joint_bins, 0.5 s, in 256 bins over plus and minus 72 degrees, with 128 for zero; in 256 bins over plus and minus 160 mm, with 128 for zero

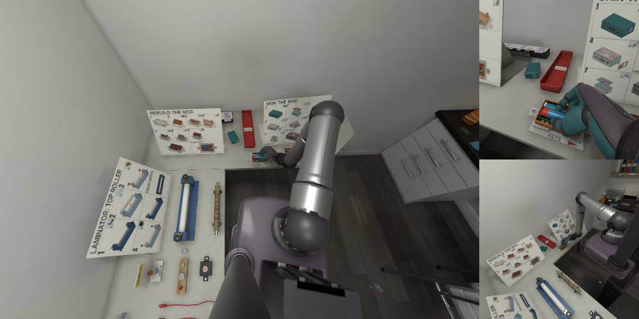R joints 10 82 4 99 -53 -48 44, 501 111 862, -7 56 -83, 98 18 4, 6, tips 16 32 124, 16 60 125, 7 45 65, -10 42 58, -22 41 53. Torso joints 905. Base. Camera 6 163 1770, 44 7 -89, 16 -99 0

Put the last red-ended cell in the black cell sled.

128 128 128 128 128 128 128 35 128 120 129 127 136 129 128 128 128 128 128 128 128 128 128 128 128 128 128
